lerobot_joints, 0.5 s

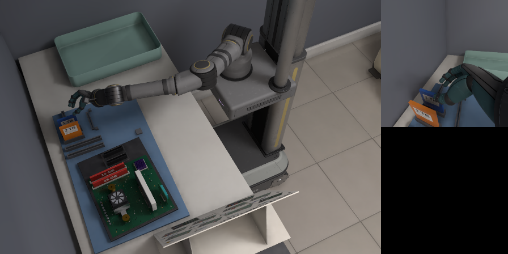R joints -42 79 -79 60 35 40 111, 726 -22 145, 73 -1 -68, -1 -100 0, 27, tips 13 19 105, 20 59 105, 5 59 105. Torso joints 516. Base. Camera 723 1065 1398, -23 -54 -81, -91 42 -2
{"j1.pos": -41.6, "j2.pos": 79.2, "j3.pos": -78.5, "j4.pos": 60.5, "j5.pos": 34.9, "j6.pos": 39.6, "j7.pos": 110.7, "grip.pos": 34, "thumb_x.pos": 12.6, "thumb_y.pos": 19.5, "thumb_z.pos": 104.7, "index_x.pos": 19.9, "index_y.pos": 59.2, "index_z.pos": 105.2, "middle_x.pos": 5.2, "middle_y.pos": 59.1, "middle_z.pos": 105.0, "t1.pos": 515.8, "forward.pos": 0.0, "left.pos": 0.0, "turn_left.pos": 0.0}

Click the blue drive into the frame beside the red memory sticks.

{"j1.pos": -39.8, "j2.pos": 81.4, "j3.pos": -78.6, "j4.pos": 57.6, "j5.pos": 34.9, "j6.pos": 40.0, "j7.pos": 113.0, "grip.pos": 26, "thumb_x.pos": 12.6, "thumb_y.pos": 24.5, "thumb_z.pos": 104.7, "index_x.pos": 19.9, "index_y.pos": 54.2, "index_z.pos": 105.2, "middle_x.pos": 5.2, "middle_y.pos": 55.1, "middle_z.pos": 105.0, "t1.pos": 515.8, "forward.pos": 0.0, "left.pos": 0.1, "turn_left.pos": 0.0}
